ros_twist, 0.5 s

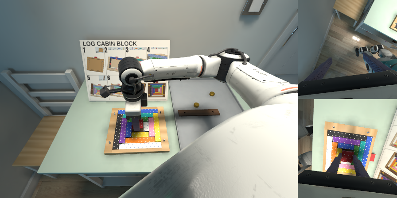R 403 -167 57, 0 0 -100, 85 -53 0, 46. L 260 402 307, 0 0 -100, 0 -100 0, 128. Base. Head -34 48. Camera 135 -44 525, 55 -38 -74, -56 -83 0

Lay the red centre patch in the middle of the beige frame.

right_twist: {linear: {x: 0.001, y: 0.000, z: -0.038}, angular: {x: 0.00, y: 0.00, z: -0.02}}
right_gripper: {position: 0.036}
left_twist: {linear: {x: 0.000, y: 0.000, z: 0.000}, angular: {x: 0.00, y: 0.00, z: 0.00}}
left_gripper: {position: 0.128}
cmd_vel: {linear: {x: 0.000, y: 0.000}, angular: {z: 0.000}}
head: {pan: 0.00, tilt: 0.00}
